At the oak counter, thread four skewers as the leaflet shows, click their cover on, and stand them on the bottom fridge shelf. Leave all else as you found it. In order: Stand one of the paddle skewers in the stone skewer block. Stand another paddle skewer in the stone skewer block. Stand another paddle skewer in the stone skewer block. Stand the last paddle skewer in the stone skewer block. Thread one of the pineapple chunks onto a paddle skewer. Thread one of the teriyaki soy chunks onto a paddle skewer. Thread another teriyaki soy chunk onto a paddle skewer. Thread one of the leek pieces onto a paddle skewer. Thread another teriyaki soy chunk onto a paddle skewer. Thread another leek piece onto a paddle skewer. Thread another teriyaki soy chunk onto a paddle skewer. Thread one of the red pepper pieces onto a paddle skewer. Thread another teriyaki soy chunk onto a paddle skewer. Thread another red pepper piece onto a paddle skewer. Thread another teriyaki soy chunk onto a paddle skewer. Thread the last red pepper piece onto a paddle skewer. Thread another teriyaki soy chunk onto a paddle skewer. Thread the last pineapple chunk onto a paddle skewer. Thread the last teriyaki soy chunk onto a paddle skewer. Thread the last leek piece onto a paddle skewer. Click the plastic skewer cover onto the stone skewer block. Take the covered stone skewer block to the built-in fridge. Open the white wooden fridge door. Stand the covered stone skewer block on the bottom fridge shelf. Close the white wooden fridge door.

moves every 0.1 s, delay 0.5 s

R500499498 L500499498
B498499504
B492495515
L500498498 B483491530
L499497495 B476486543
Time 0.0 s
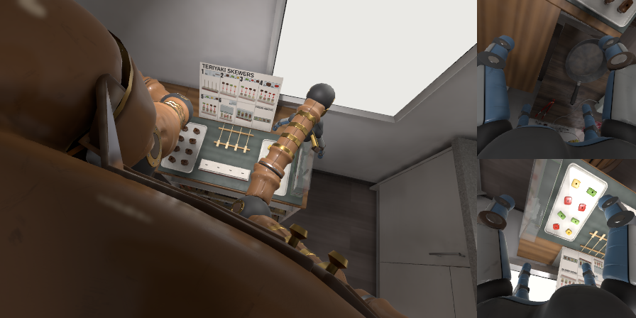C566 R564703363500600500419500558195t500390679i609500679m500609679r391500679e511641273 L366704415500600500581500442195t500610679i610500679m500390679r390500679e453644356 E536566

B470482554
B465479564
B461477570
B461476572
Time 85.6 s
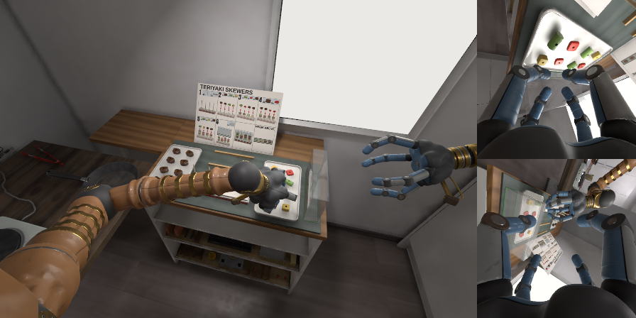C544 R603620362409540512471419551112t500434679i566500679m500566678r434500678e655629258 L538658372545580540419518556039t500529679i529500678m500471678r471500679e405625338 E507545

R505501494496503501500 L506501500495512513500
R503500496498502501500 L505501501496511513500
L505501501496510512500
L505501500495509511500
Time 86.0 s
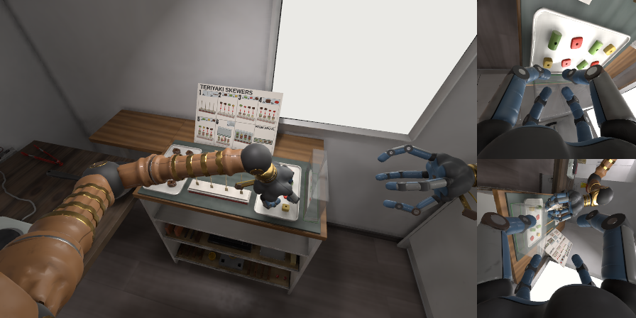C544 R611622356408534519487428568112t500434679i566500679m500566678r434500678e654633247 L541659372538589525431509572039t500529679i529500678m500471678r471500679e412612348 E507545

L504501499495508511500
L503502499496507510500
L504505500497505508500
L504508500498503507500
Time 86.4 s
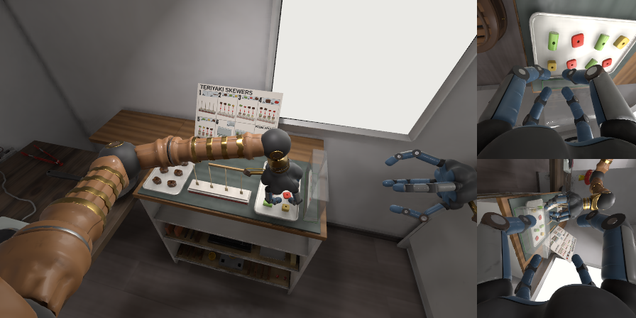C544 R615623353408533522494433574112t500434679i566500679m500566678r434500678e653634242 L544660372523596512444503583039t500529679i529500678m500471678r471500679e424602355 E507545

L503513499499501505500
L501517499
L500517499500499501500e507505499
L498514499
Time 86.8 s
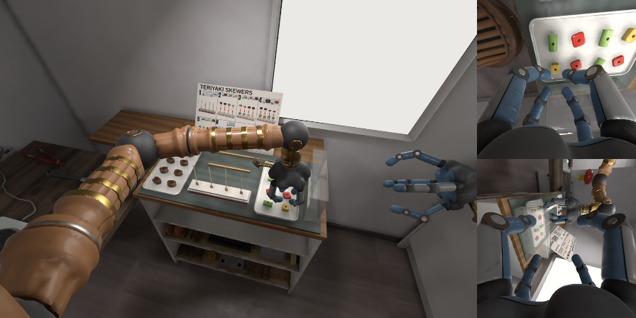C544 R615623353408533522494433574112t500434679i566500679m500566678r434500678e653634242 L546661372508600503455501589039t500529679i529500678m500471678r471500679e436595359 E507545

L498511499
L499508499
L499504499
L499502499
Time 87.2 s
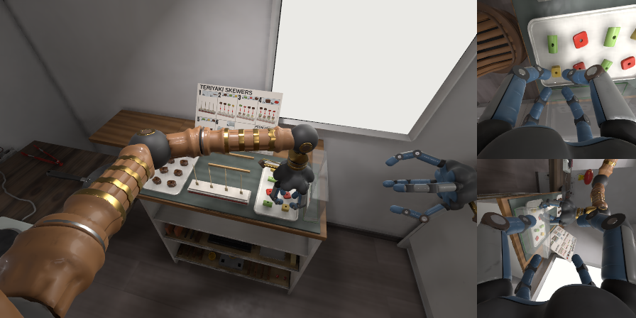C544 R615623353408533522494433574112t500434679i566500679m500566678r434500678e653634242 L547667372501600500457500590039t500529679i529500678m500471678r471500679e443596359 E507545

hold
hold
hold
hold
